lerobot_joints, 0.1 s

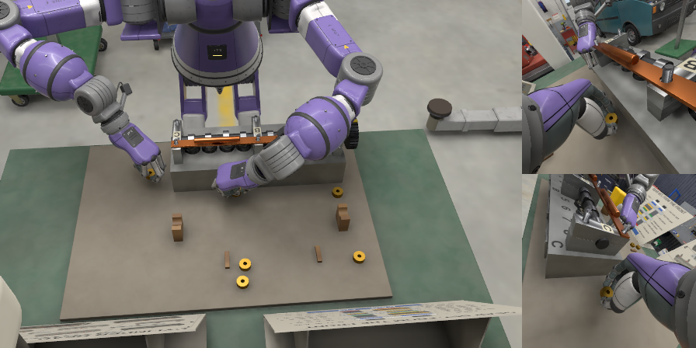R joints 133 73 -119 130 79 -40 10, 416 -178 49, 0 0 -100, 64 77 0, 19, tips 15 31 124, 23 65 125, 6 65 124, -10 40 59. L joints 106 28 -85 77 118 -76 -53, 486 26 48, -22 5 -97, 19 98 1, 19, tips 15 -31 123, 24 -65 125, 7 -65 124, -10 -41 59. Torso joints 429. Base. Camera 1259 4 1001, -65 7 -76, 9 100 1
{"right_j1.pos": 132.8, "right_j2.pos": 73.0, "right_j3.pos": -119.0, "right_j4.pos": 129.9, "right_j5.pos": 79.2, "right_j6.pos": -40.2, "right_j7.pos": 9.6, "right_grip.pos": 20, "right_thumb_x.pos": 15.4, "right_thumb_y.pos": 31.1, "right_thumb_z.pos": 123.5, "right_index_x.pos": 23.5, "right_index_y.pos": 64.9, "right_index_z.pos": 124.9, "right_middle_x.pos": 6.1, "right_middle_y.pos": 64.8, "right_middle_z.pos": 124.2, "right_ring_x.pos": -10.0, "right_ring_y.pos": 40.3, "right_ring_z.pos": 59.2, "left_j1.pos": 106.4, "left_j2.pos": 27.8, "left_j3.pos": -84.7, "left_j4.pos": 76.6, "left_j5.pos": 118.4, "left_j6.pos": -76.4, "left_j7.pos": -53.0, "left_grip.pos": 20, "left_thumb_x.pos": 15.1, "left_thumb_y.pos": -31.0, "left_thumb_z.pos": 123.4, "left_index_x.pos": 23.8, "left_index_y.pos": -65.5, "left_index_z.pos": 125.4, "left_middle_x.pos": 6.5, "left_middle_y.pos": -65.2, "left_middle_z.pos": 124.5, "left_ring_x.pos": -10.1, "left_ring_y.pos": -40.6, "left_ring_z.pos": 59.1, "t1.pos": 428.8, "forward.pos": 0.0, "left.pos": 0.0, "turn_left.pos": 0.0}

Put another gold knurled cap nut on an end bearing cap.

{"right_j1.pos": 139.5, "right_j2.pos": 73.3, "right_j3.pos": -114.7, "right_j4.pos": 130.3, "right_j5.pos": 92.6, "right_j6.pos": -47.1, "right_j7.pos": 1.3, "right_grip.pos": 4, "right_thumb_x.pos": 15.7, "right_thumb_y.pos": 38.6, "right_thumb_z.pos": 122.0, "right_index_x.pos": 23.1, "right_index_y.pos": 61.3, "right_index_z.pos": 124.0, "right_middle_x.pos": 6.1, "right_middle_y.pos": 61.5, "right_middle_z.pos": 123.1, "right_ring_x.pos": -10.0, "right_ring_y.pos": 40.8, "right_ring_z.pos": 58.2, "left_j1.pos": 111.8, "left_j2.pos": 29.2, "left_j3.pos": -84.2, "left_j4.pos": 79.1, "left_j5.pos": 121.6, "left_j6.pos": -78.7, "left_j7.pos": -49.1, "left_grip.pos": 5, "left_thumb_x.pos": 15.9, "left_thumb_y.pos": -36.7, "left_thumb_z.pos": 122.0, "left_index_x.pos": 23.1, "left_index_y.pos": -62.3, "left_index_z.pos": 124.5, "left_middle_x.pos": 6.5, "left_middle_y.pos": -63.1, "left_middle_z.pos": 124.2, "left_ring_x.pos": -10.1, "left_ring_y.pos": -41.7, "left_ring_z.pos": 57.0, "t1.pos": 428.5, "forward.pos": -0.1, "left.pos": 0.1, "turn_left.pos": 0.0}
